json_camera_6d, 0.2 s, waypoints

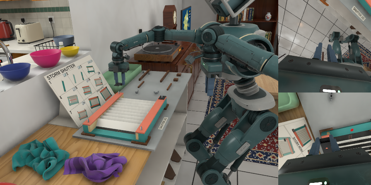R -110 -58 1413, 5 92 39, 94 9 -34, 32. L 264 -5 909, 5 92 39, -1 -39 92, 18. Base. Camera 616, -5 -92 -39
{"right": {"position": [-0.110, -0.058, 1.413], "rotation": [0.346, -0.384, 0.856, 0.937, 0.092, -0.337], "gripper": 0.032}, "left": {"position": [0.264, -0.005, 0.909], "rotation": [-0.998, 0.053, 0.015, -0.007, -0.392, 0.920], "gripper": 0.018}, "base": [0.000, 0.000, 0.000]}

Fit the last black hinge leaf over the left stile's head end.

{"right": {"position": [-0.109, -0.052, 1.416], "rotation": [0.345, -0.401, 0.849, 0.937, 0.094, -0.337], "gripper": 0.000}, "left": {"position": [0.264, -0.005, 0.909], "rotation": [-0.998, 0.053, 0.015, -0.007, -0.392, 0.920], "gripper": 0.018}, "base": [0.000, 0.000, 0.000]}
